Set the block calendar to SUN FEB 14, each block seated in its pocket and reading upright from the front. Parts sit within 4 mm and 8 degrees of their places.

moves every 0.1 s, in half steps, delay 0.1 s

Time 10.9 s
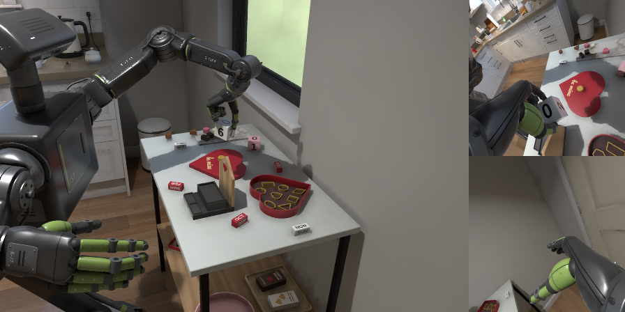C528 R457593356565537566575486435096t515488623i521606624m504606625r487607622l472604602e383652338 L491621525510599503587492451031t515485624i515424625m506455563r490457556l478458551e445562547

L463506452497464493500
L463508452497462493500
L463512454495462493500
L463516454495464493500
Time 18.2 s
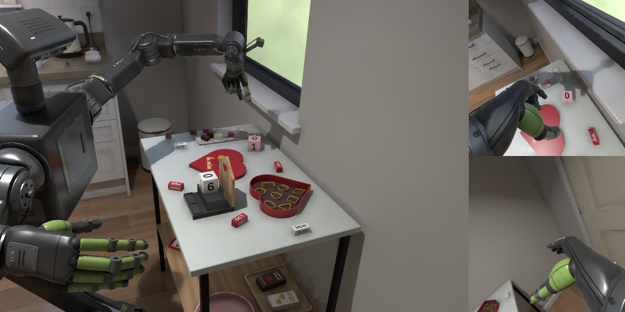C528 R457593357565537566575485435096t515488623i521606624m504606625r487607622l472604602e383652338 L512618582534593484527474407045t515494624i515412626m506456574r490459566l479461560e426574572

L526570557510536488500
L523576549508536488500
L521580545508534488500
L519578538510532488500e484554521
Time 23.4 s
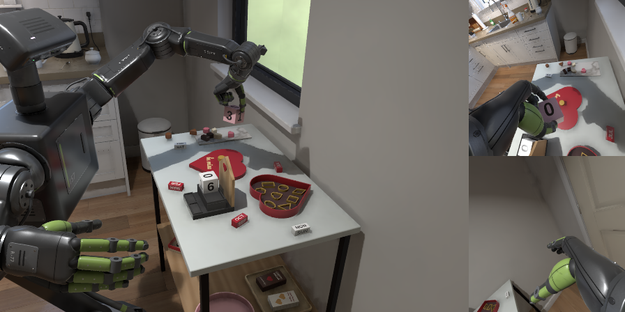C528 R457593356565537566575486435096t515488623i521606624m504606625r487607622l472604602e383652338 L499612537521597516582492443028t515482624i515423625m506455563r490458556l478458551e443558546

L467502406505462502500e520476439
L465504406504462500500e520486445
L465508408504464499500e518492451
L465514408506464498500e520496450
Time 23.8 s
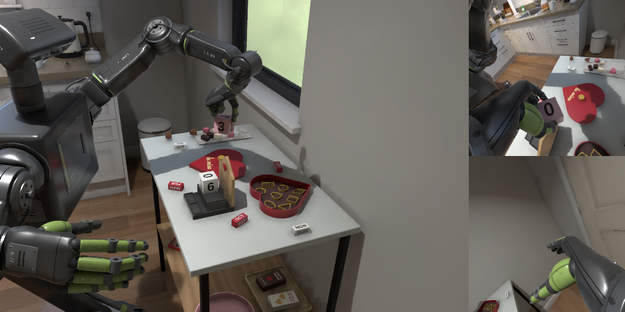C528 R457593356565537566575486435096t515488623i521606624m504606625r487607622l472604602e383652338 L492613519516596524593494465028t515482624i515423625m506455563r490458556l478458551e446555536

L465520408506462498500e520498450
L466526410506462498500
L468536416507464497500
L471546419509464495500e527528469
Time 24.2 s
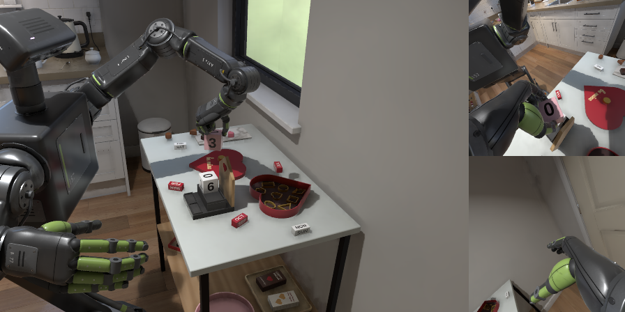C528 R457593356565537566575486435096t515488623i521606624m504606625r487607622l472604602e383652338 L483619497509593535600492494028t515482624i515423625m506455563r490458556l478458551e451555523

L474558424508464493500e534548483
L480566435506464493500t503480496i502519497r500499500e532546482
L492566456506468493500e529548487
L502562476507474495500e527548492
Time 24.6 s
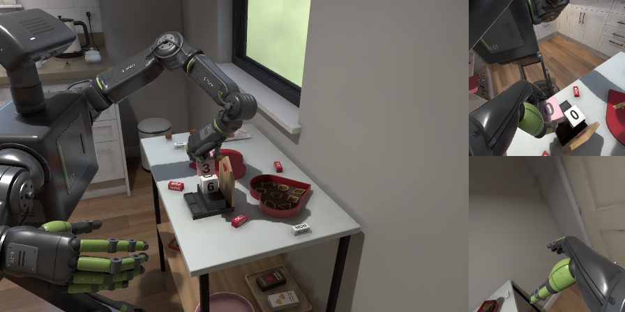C528 R457593356565537566575486435096t515488623i521606624m504606625r487607622l472604602e383652338 L479631484504591542598488517028t515482624i515423625m506455563r490457556l478458551e456562519

L509550495505482496500e518538497
L511534507501490497500e512530504
L507520508499496498500e508524510
L505510507e505518509
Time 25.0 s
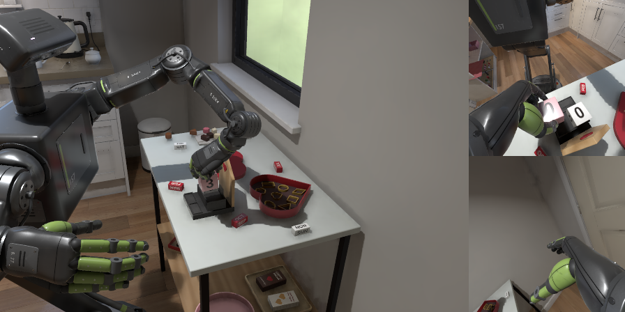C528 R457593356565537566575486435096t515488623i521606624m504606625r487607622l472604602e383652338 L481641483501589545595485528028t516482624i515423625m506455563r490457556l478458550e461571519

L501504504
hold
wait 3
L497498503
L496498506
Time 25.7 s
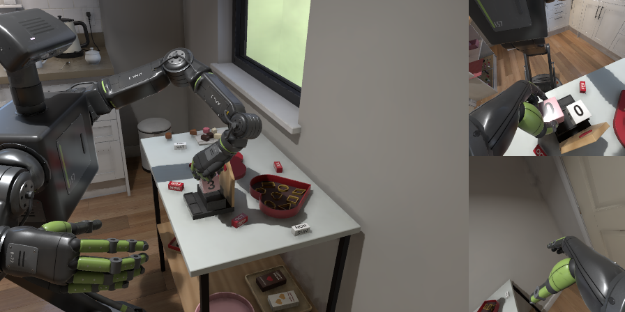C528 R457593356565537566575486435096t515488623i521606624m504606625r487607622l472604602e383652338 L482642484502589545595484528028t516482624i515423625m506455563r490457556l478458550e461573520

hold
hold
hold
L508516516496496506500
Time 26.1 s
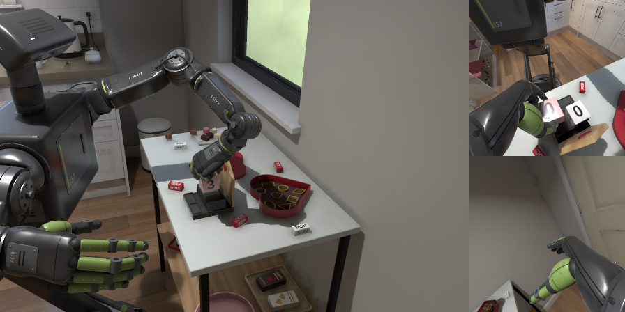C528 R457593356565537566575486435096t515488623i521606624m504606625r487607622l472604602e383652338 L481642484502589545595484528028t516482624i515423625m506455563r490457556l478458550e461573520

L516534532493494511500
L516540537494494513500
L513536529495496508500
L507528519496498506500
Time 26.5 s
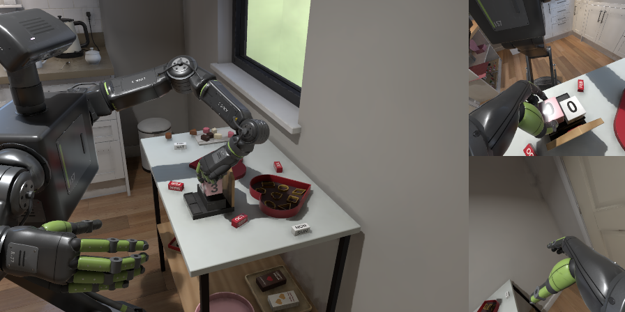C528 R457593356565537566575486435096t515488623i521606624m504606625r487607622l472604602e383652338 L484649490493591541595493532028t516482624i515423625m506455563r490457556l478458550e463579523

L501520508t501481496
L499514503
L499512503
L499512503
